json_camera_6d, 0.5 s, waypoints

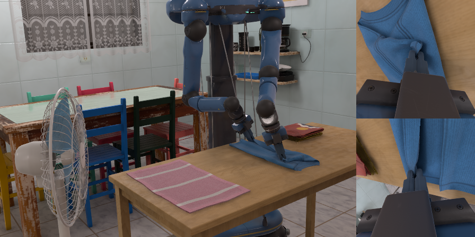R 365 99 1940, 49 75 45, -71 64 -29, 5. L 444 161 1643, 36 91 20, -93 35 11, 4. Base. Camera 1348, -4 -97 -22
{"right": {"position": [0.365, 0.099, 1.940], "rotation": [0.504, 0.174, -0.846, -0.711, 0.639, -0.292], "gripper": 0.005}, "left": {"position": [0.444, 0.161, 1.643], "rotation": [-0.031, 0.224, -0.974, -0.932, 0.345, 0.109], "gripper": 0.004}, "base": [0.000, 0.000, 0.000]}

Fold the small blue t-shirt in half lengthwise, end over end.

{"right": {"position": [0.361, 0.095, 1.937], "rotation": [0.503, 0.176, -0.846, -0.837, 0.343, -0.426], "gripper": 0.028}, "left": {"position": [0.437, 0.159, 1.643], "rotation": [-0.032, 0.228, -0.973, -0.981, 0.181, 0.074], "gripper": 0.030}, "base": [0.000, 0.000, 0.000]}
